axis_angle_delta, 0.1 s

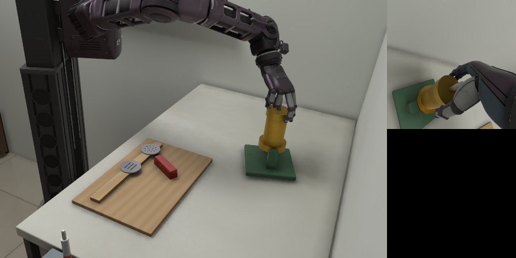R 583 -375 165, -1 0 -100, 45 -89 0, 69, tips 14 -2 104, 21 80 106, 6 79 105, -8 35 50, -18 33 45. Base. Camera 336 -1200 569, 4 87 -49, 100 -1 6

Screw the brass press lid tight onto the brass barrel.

position: 0.0 -0.2 0.0; rotation: 0.01 -0.01 1.00 30.6; gripper: 6.8; thumb: -0.1 0.1 0.0; index: 0.0 0.0 0.0; middle: 0.0 0.1 0.0; ring: 0.0 0.0 0.1; little: 0.1 0.0 0.2
base: 0.0 0.0 0.0
